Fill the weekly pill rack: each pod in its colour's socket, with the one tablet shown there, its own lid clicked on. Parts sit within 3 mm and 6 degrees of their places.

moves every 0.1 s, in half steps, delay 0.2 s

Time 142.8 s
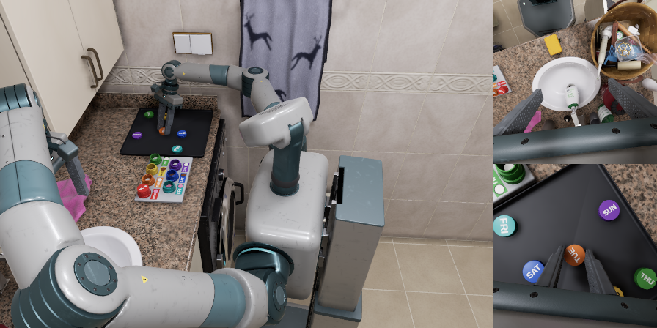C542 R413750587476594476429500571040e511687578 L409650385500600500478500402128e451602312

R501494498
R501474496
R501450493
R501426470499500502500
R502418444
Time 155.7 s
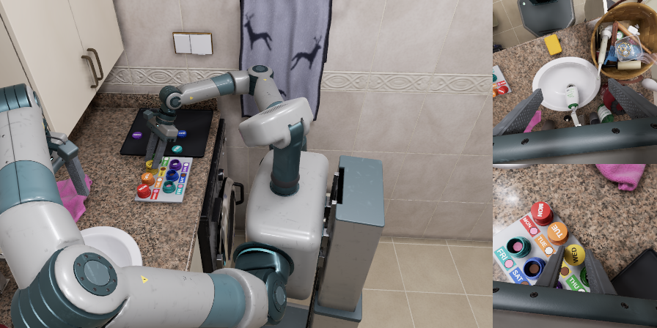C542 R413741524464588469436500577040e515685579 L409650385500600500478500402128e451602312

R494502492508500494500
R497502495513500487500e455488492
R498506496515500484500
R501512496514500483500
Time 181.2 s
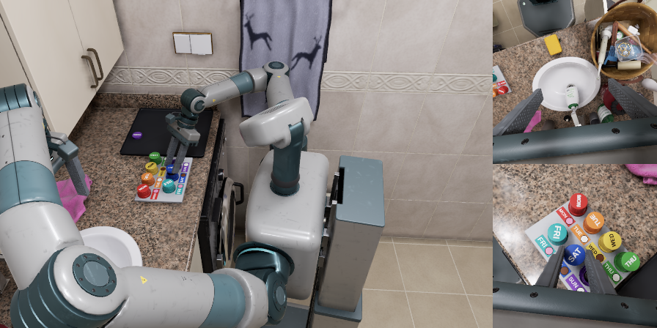C542 R433738516464588470436500577040e530683581 L409650385500600500478500402128e450602312

R501518498
R500512497
R495506493
R495502491
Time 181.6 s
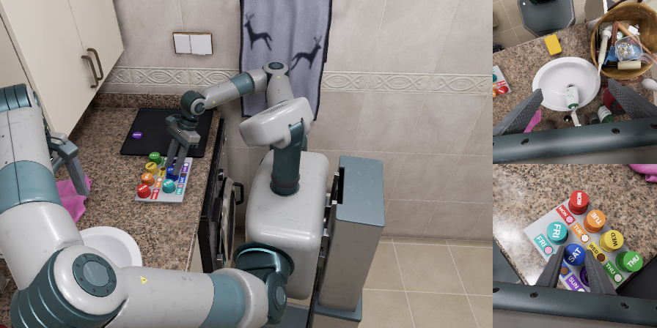C542 R433741516464588470436500577040e530683581 L409650385500600500478500402128e450602312

R495502491505500494500
R497502495510500488500
R498506496514500483500
R500512497515500484500
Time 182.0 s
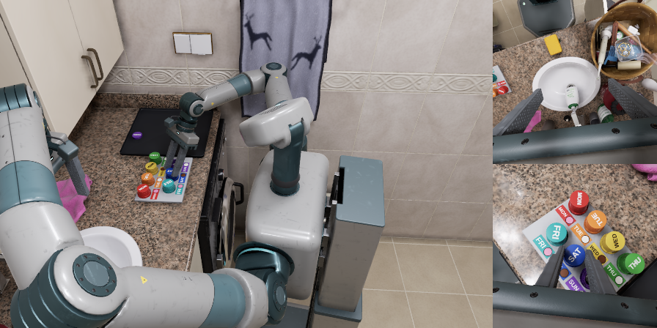C542 R432742515465589471436500577040e528684581 L409650385500600500478500402128e450602312

R501520498512500489500
R503526500
R503526500
hold
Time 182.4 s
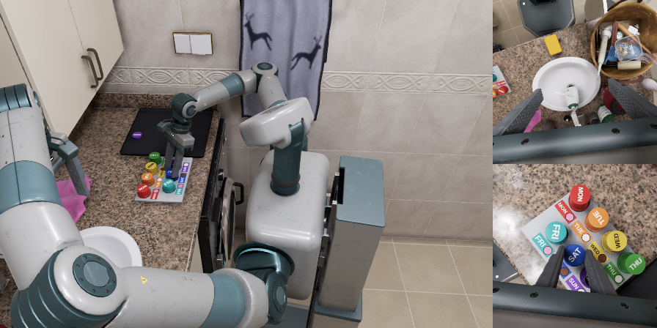C542 R432743515473594478436499577040e519683580 L409650384500600500478500402128e450602312

R501514498
R501502498
R501500498
hold
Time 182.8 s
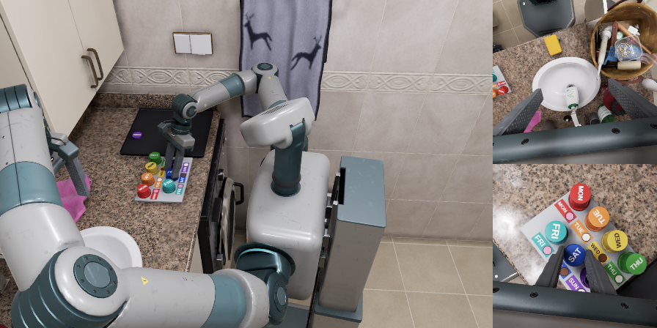C542 R432743515473594478436499577040e519683580 L409650384500600500478500402128e450602312

R501500498
hold
hold
hold
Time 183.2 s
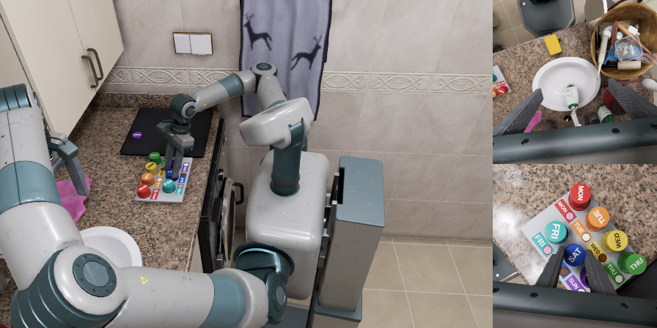C542 R432743515474594478436500577040e518683580 L409650384500600500478500402128e450602312

R501500498500500500510
R501500498500500500508
hold
hold
R500486500
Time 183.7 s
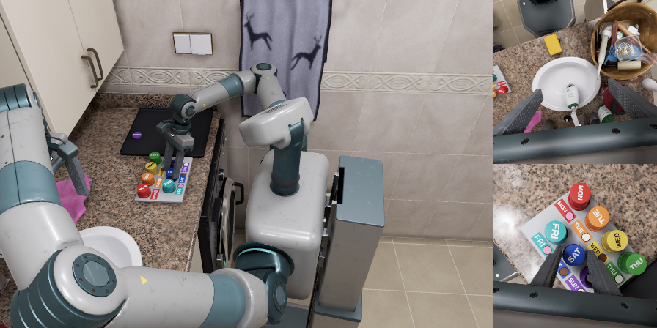C542 R432744515474594478436500577048e518683580 L409650384500600500478500402128e450602312

R497466503
R484452523500502500500
R463450552500504500500e491480498 Le495502503
R444462581500506500500
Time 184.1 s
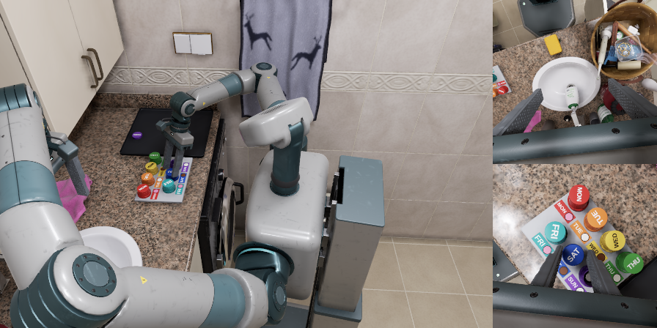C542 R431741516474594478436500577048e518683580 L409650384500600500478500402128e450602312

R430476601500508500500
R424488611500510500503
R422494614502510501500
R419496615502510501500
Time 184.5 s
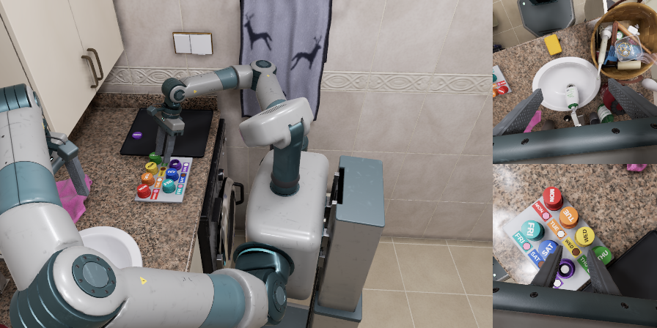C542 R422735529473594478438501579049e517680579 L409650384500600500478500402128e450602312

R420498613502508501500
R419498615503510500500
R419500615503510500500
R419500615504510501500e430496479
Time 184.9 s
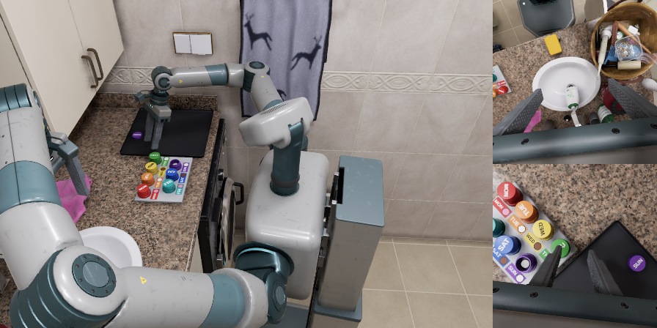C542 R408734549473594479442501582051e511681578 L409650385500600500478500402128e450602312

R421502616503510503500e419494475
R427510605503510503500
R438526591
R454536566503506503500
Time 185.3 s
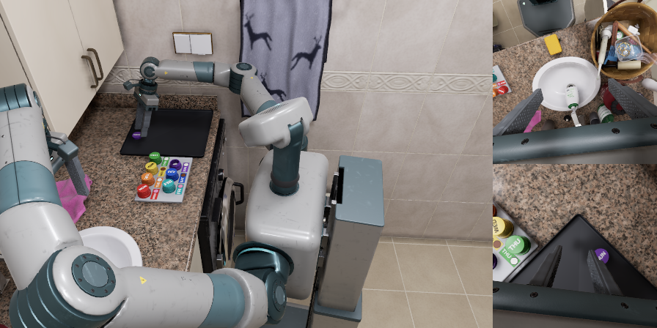C542 R394735569472594481447501585051e500681575 L409650385500600500478500402128e450602312

R473540540
R488532518504504501500
hold
hold
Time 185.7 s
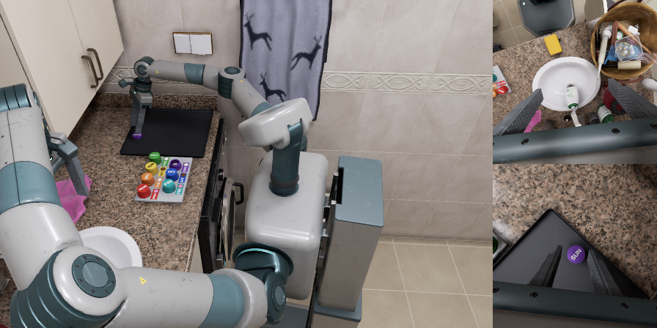C542 R387741580471594482449501586051e490682571 L409650385500600500478500402128e450603312

hold
hold
hold
R501514496
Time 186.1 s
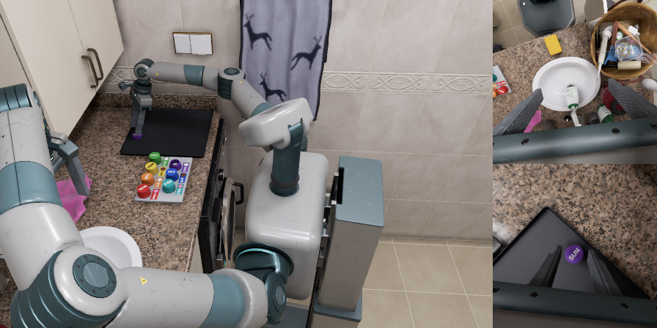C542 R386743580471594483450500587051e489683571 L409650384500600500478500402128e450603312

R501530496
R501540496
R501536498
R501522498
hold
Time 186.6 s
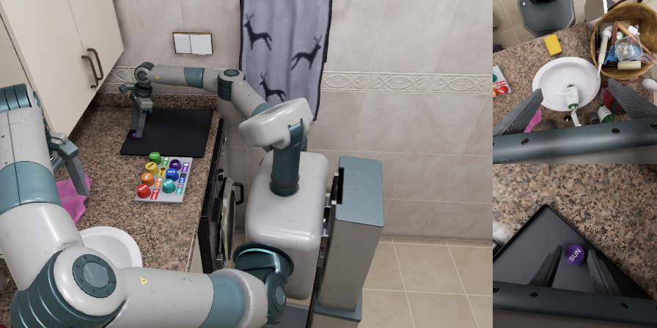C542 R386747580471594483450500587051e489685571 L409650385500600500478500402128e450603312

R503500497
hold
hold
R501498498500500500477
